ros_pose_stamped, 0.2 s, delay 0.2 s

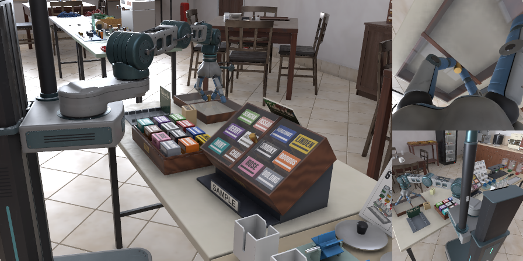R 553 503 63, 0 0 -100, -96 -29 0, 17, tips 0 -18 158, 124 0 138, 0 18 157, -124 0 138. Base. Camera 173 -1215 594, 17 91 -37, 98 -18 1
pose: {position: {x: 0.5529, y: 0.5034, z: 0.0626}, orientation: {x: -0.804, y: 0.594, z: 0.000, w: 0.001}}
gripper: {position: 0.0175}
thumb: {thumb_x: 0.0000, thumb_y: -0.0182, thumb_z: 0.1576}
index: {index_x: 0.1242, index_y: 0.0000, index_z: 0.1379}
middle: {middle_x: 0.0000, middle_y: 0.0183, middle_z: 0.1575}
ring: {ring_x: -0.1240, ring_y: 0.0000, ring_z: 0.1382}
base: {forward: 0.0000, left: 0.0000, turn_left: 0.000}

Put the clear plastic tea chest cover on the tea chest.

pose: {position: {x: 0.5530, y: 0.5034, z: 0.0626}, orientation: {x: -0.804, y: 0.594, z: 0.000, w: 0.000}}
gripper: {position: 0.0002}
thumb: {thumb_x: 0.0000, thumb_y: 0.0028, thumb_z: 0.1455}
index: {index_x: 0.1181, index_y: 0.0000, index_z: 0.1430}
middle: {middle_x: 0.0000, middle_y: -0.0121, middle_z: 0.1380}
ring: {ring_x: -0.1189, ring_y: 0.0000, ring_z: 0.1428}
